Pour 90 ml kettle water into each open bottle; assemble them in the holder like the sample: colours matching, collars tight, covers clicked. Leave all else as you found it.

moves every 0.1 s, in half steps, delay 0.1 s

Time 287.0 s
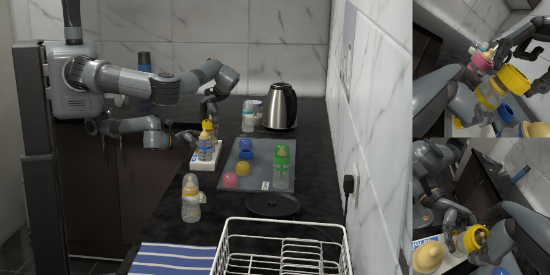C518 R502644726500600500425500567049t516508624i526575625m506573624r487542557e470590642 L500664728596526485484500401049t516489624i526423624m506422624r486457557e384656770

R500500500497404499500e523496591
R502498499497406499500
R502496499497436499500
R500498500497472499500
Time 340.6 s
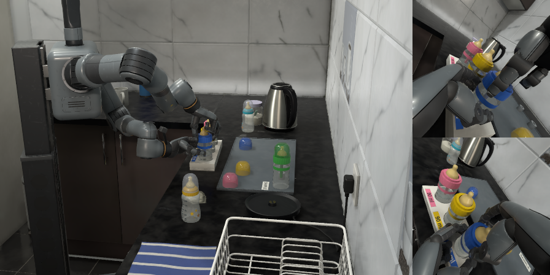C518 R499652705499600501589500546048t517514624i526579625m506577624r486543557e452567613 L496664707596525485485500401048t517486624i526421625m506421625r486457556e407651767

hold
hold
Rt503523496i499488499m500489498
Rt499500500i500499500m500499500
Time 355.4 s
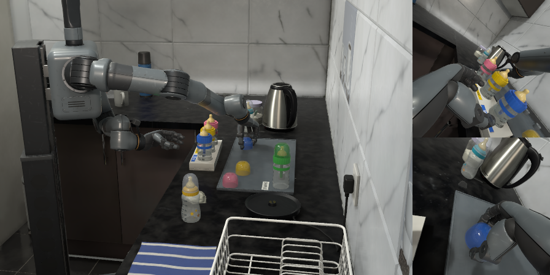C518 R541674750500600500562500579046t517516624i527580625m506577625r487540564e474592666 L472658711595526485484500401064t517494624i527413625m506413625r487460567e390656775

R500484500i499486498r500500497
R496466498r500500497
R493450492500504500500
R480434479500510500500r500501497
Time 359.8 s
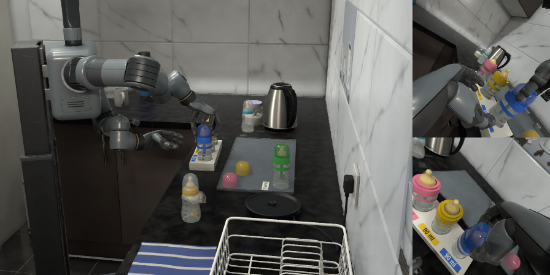C518 R498646705500600500599500514048t516514623i527580625m506577624r486543556e455571615 L472659712595526485484500401064t517494624i527413625m506413625r487460567e390656775

R497498499t500499500i500502500m500502500
R497496499t500499500i500502500m500502500
R498484501t501492500i501508500m500509500r500498504
R501472502t501491500i501511500m500511500r500497506
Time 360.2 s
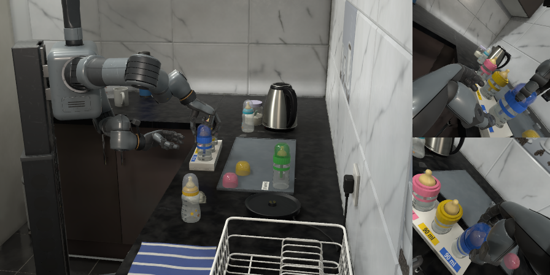C518 R498645705499600500599501514053t516512623i527582625m506580624r486543556e454570615 L472658711595526485484500401064t517494624i527413625m506413625r487460567e390656775

R500458500i501508500m500508500r500498507
R502448496t500498500i500502500m500502500r500499506
R518446487499498498500i500498500r500500504
R537456476500496500500
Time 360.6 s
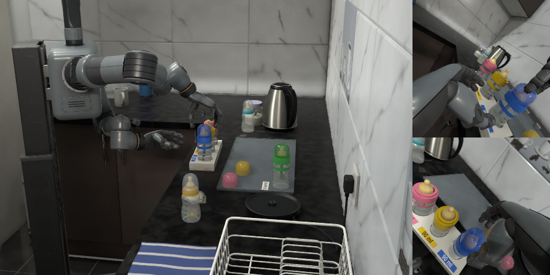C518 R500634704500600500599500514069t517504623i528590625m506589624r487540565e451566613 L472658712595526485484500401064t517494624i527413625m506413625r487460567e390656775

R551498464500496500500r500500501
R560540459500496500500r500500501
R560562457500496500500
R560566457500496500500e502520496
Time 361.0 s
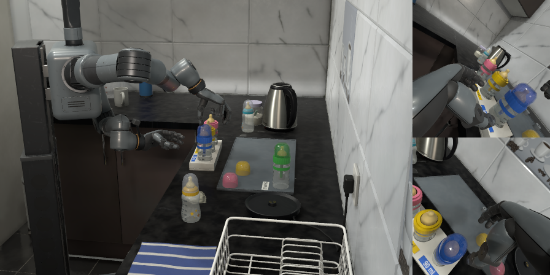C518 R510638697499600500599501517069t517504623i527589625m506589624r487540566e449568611 L472658711595526485484500401064t517494624i527413625m506413625r487460567e390656775

R558566458502496499500e504518500
R558564460502496499500
R557566459500496500500
R555564460499496498500
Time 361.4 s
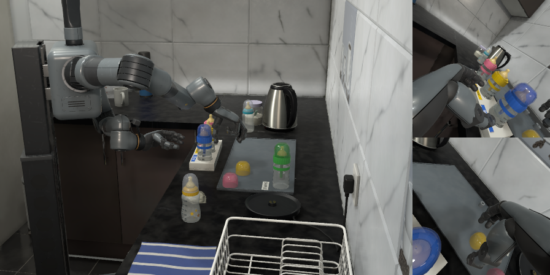C518 R523652688499600500598501520068t517504623i527589625m506589624r487540567e451573611 L472658711595526485484500401064t517494624i527413625m506413625r487460567e390656775

R542556470
R526542482
R512522493502500499500
R502506499
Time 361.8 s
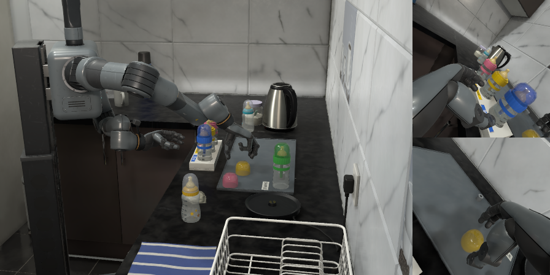C518 R531663682499600500598501522068t517504623i527589625m506589624r487540567e453577613 L472659711595526485484500401064t517494624i527413625m506413625r487460567e390656775

hold
hold
R512518497
R523538495
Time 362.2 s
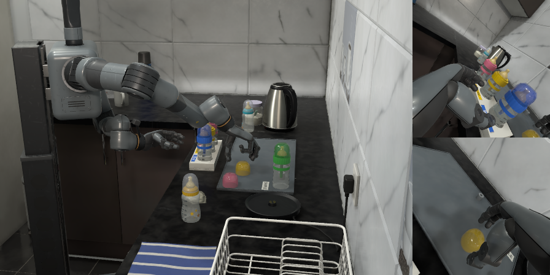C518 R532664681500600500598500522068t517504623i527589625m506589624r487540567e453578613 L472658711595526485484500401064t517494624i527413625m506413625r487460567e390656775

R518546499
R509540499
R502528499e509514506
R498518501e506506506
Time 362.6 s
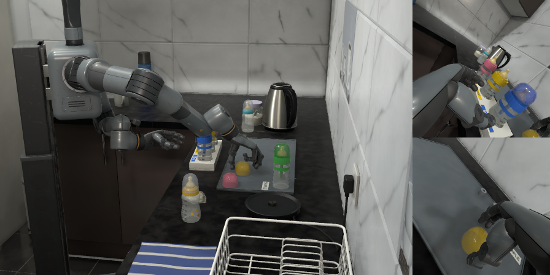C518 R534673681499600500598501522068t517504623i527589625m506589624r487540567e456583616 L472659711595526485484500401064t517494624i527413625m506413625r487460567e390656775

R498508501
hold
hold
hold
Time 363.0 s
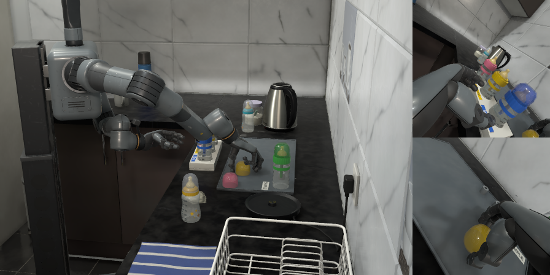C518 R534674681500600500598500522068t517504623i527589625m506589624r487540567e456583616 L472658711595526485484500401064t517494624i527413625m506413625r487460567e390656775

hold
R499500498
hold
hold
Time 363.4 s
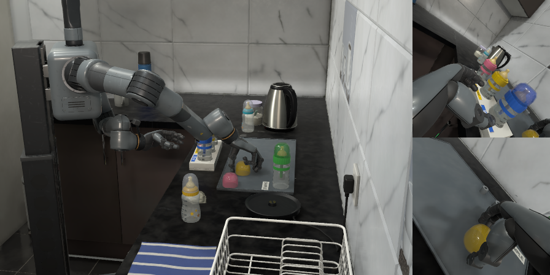C518 R534674681500600500598500522068t517504623i527589625m506589624r487540567e456583616 L472658711595526485484500401064t517494624i527413625m506413625r487460567e390656775

hold
Rt500506500i500496500m500495500
hold
Rt500505500i500496500m500495500
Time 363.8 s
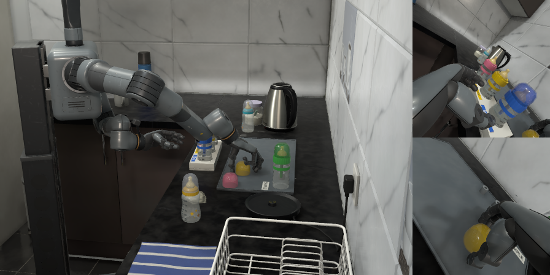C518 R534674681500600500598500522063t517507623i527587625m506586624r487540567e456583616 L472658711595526485484500401064t517494624i527413625m506413625r487460567e390656775

Rt500505500i500496500m500495500
Ri500496500m500495500
Rt500504500i500495500m500495500
Rt500504500i500495500m500495500
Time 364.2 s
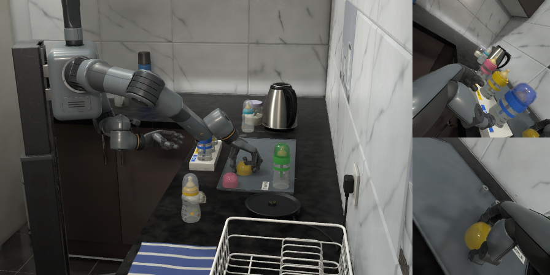C518 R534674681500600500598500522052t517512623i527582625m506580624r487540567e456583616 L472658711595526485484500401064t517494624i527413625m506413625r487460567e390656775

Rt500499500i500495500m500499500
Rt500504500i500499500m500499500
Rt501514499i500495500m500495499r500500498
Rt502523497i499491499m500490498r500500497
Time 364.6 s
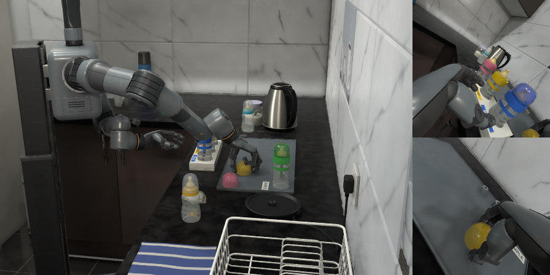C518 R534674681500600500598500522050t517513624i527580625m506578625r487540567e456583616 L472658711595526485484500401064t517494624i527413625m506413625r487460567e390656775

Rt502524496i499489498m500489497r500500497
R500494500t502524495i499486498m500487497r500500497
R500486500m500487497r500500497
R498470501r500500497
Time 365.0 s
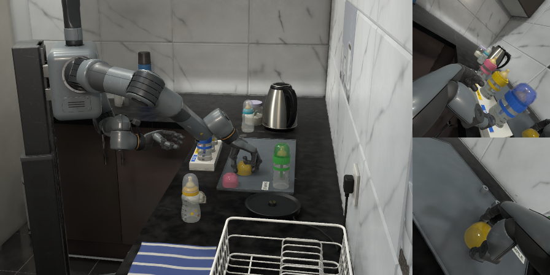C518 R534674681500600500598500522045t517516624i526579625m506577624r487540563e456583615 L472658711595526485484500401064t517494624i527413625m506413625r487460567e390656775

R498452501r500500497
R500430500
R500410500r500501497
R496400505
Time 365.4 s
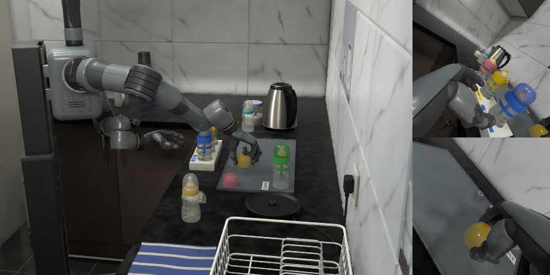C518 R534662681500600500598500522045t517516624i526578625m506576624r487540559e453575613 L472658711595526485484500401064t517494624i527413625m506413625r487460567e390656775

R489398513e485452495
R476412533498504501500r500501499e491456501
R460434557498510501500
R448458573498512501500
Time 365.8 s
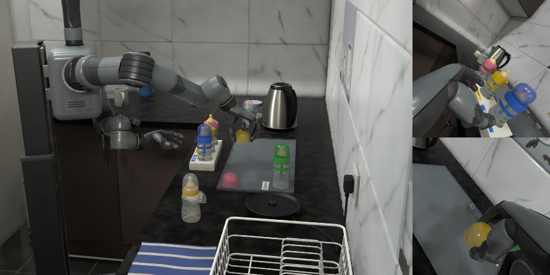C518 R530641686500600500598500520045t517516624i526578625m506576624r487542557e451567613 L472659711595526485484500401064t517494624i527413625m506413625r487460567e390656775

R445472583500512500500
R441478585500512500500
R440478583500512500500e536492544
R441478585498512501500e540488555
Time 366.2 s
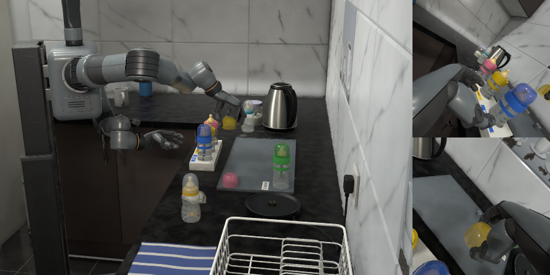C518 R518635703500600500599500510045t517516624i526578625m506576624r487542557e457566620 L472658711595526485484500401064t517494624i527413625m506413625r487460567e390656775

R441480585498514501500e542490561
R444496581500512500500e540500567
R448522573500510500500
R462544553501508502500
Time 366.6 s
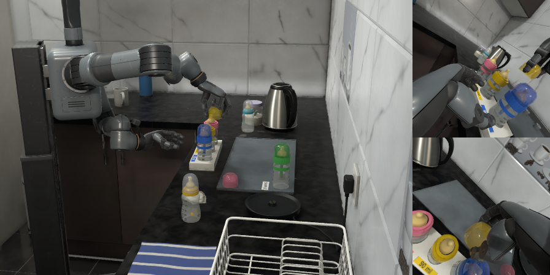C518 R506633721500600500600500501045t517516624i526578625m506576624r487542557e466566634 L472658712595526485485500401064t517494624i527413625m506413625r487460567e390656775

R482552525
R496540505
R499520498500500500500
hold
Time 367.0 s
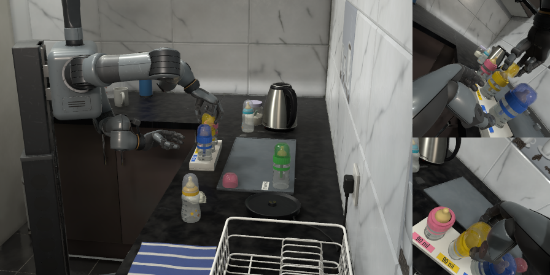C518 R502642726500600500600500498045t517516624i526579625m506576624r487542557e469571638 L472659711595526485484500401064t517494624i527413625m506413625r487460567e390656775

hold
R499500503
R498502501t503536490i499481496m500483495
R499504498t504542486i498478495m500480493
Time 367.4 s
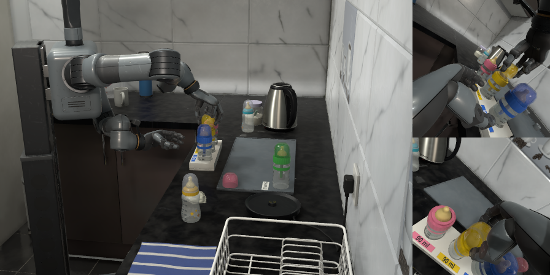C518 R502642727500600500600500498046t517515624i526579625m506576625r487542557e469571638 L472658712595526485484500401064t517494624i527413625m506413625r487460567e390656775

R499506498t504543485i498476494m500478492r500501500
R497508499t505543485i498476495
R498508501
R498508501
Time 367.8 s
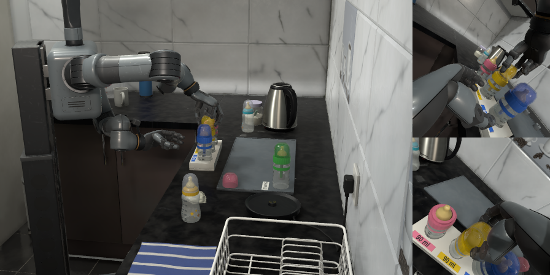C518 R501644726500600500600500498045t515516623i526579625m506576624r486543557e469572638 L472658711595526485484500401064t517494624i527413625m506413625r487460567e390656775

R500508500
R500508500
R500510500
R500512500
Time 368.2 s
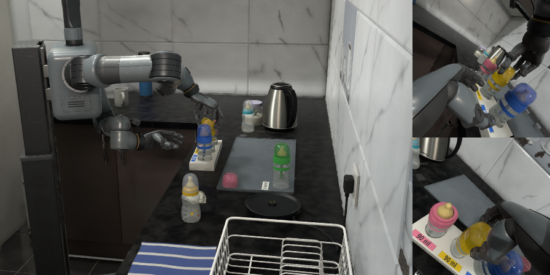C518 R501645727500600500600500498045t515516624i526579625m506576624r486543557e469573638 L472658711595526485484500401064t517494624i527413625m506413625r487460567e390656775

R500516500
R499522498e502504503
R499528498
R500534500
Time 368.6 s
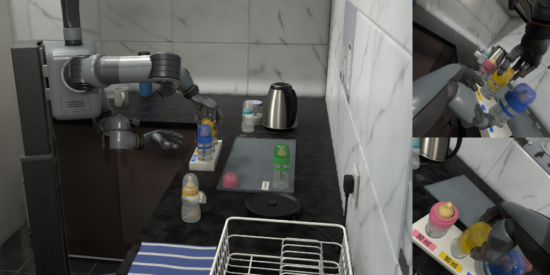C518 R501646727501600501600499498045t515516623i526579625m506576624r486543557e469573639 L471658711595526485484500401064t517494624i527413625m506413625r487460567e390656775

R499538498
R499536498
hold
hold
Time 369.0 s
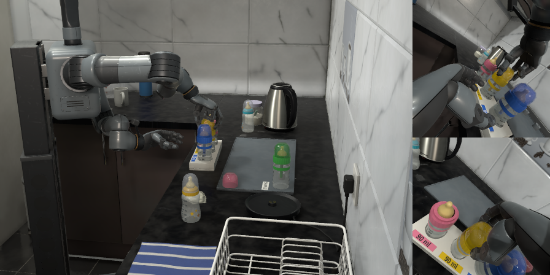C518 R501646727502600501600498498045t515516623i526578625m506576624r486543557e469573639 L471658711595526485484500401064t517494624i527413625m506413625r487460567e390656775

R499520498t503523496i499488499m500489498
R499506498t500501500i500500501m500499500
R500502500t500499500i500501500m500501500
R500500500t500499500i500501500m500501500
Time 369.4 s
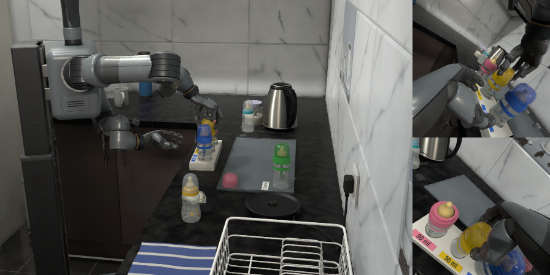C518 R502646727500600500600500498049t514513623i527580625m506577624r486543557e469573639 L472659712595526485484500401064t517494624i527413625m506413625r487460567e390656775

Rt500499500i500502500m500502500
R497498499t500499500i500502500m500502500
R498486501t501492500i501508500m500509500r500499504
R500472500t502490500i501511499m500514500r500498506
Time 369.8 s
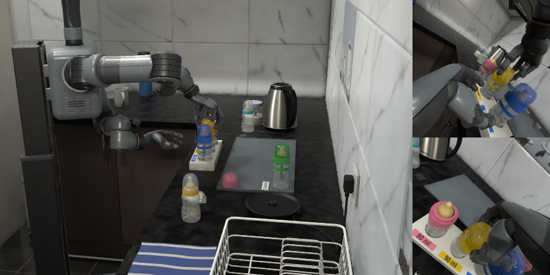C518 R501646726500600500600500498053t514512623i527582625m506580624r486543557e469572638 L472658712595526485484500401064t517494624i527413625m506413625r487460567e390656775

R500456500t502493500i501508499m500510500r500498507e493472497
R500440500t501498500i500502500m500502500r500499505
R499420498i500498500r500499504
R502412487
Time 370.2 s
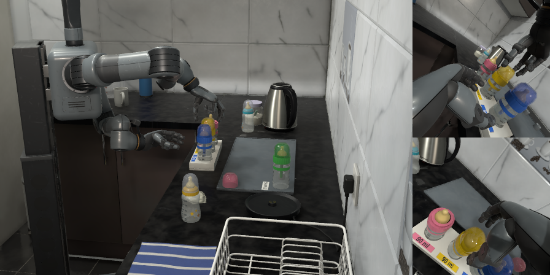C518 R501635726500600500600500498070t516504623i528591625m506590624r487541565e467566637 L472658712595526485484500401064t517494624i527413625m506413625r487460567e390656775

R510442459500496500500
R519484430500494500500e461488435
R524522413500494500500e455504426
R526542412500494500500e455516429
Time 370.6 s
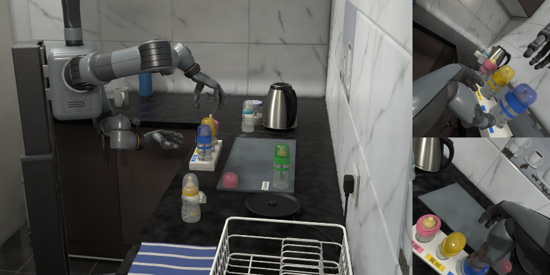C518 R504625716500600500600500501069t516504623i527589625m506589624r487540566e459563624 L472658712595526485484500401064t517494624i527413625m506413625r487460567e390656775

R524552416500494500500e455514441
R522552417500494500500e452514445
R522552417500494500500e452518447
R523552414500494500500e451512455
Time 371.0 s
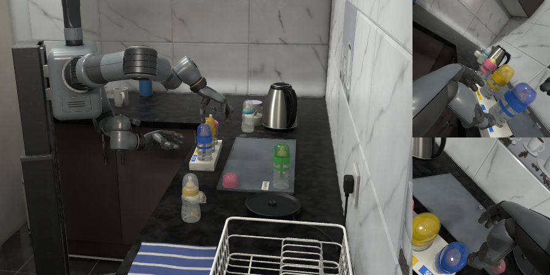C518 R510638695500600500600500506069t516504623i527589625m506589624r487540566e449566611 L472658712595526485484500401064t517494624i527413625m506413625r487460567e390656775

R524552413500494500500
R524552413500494500500
R524552416502494499500
R524550416501494497500
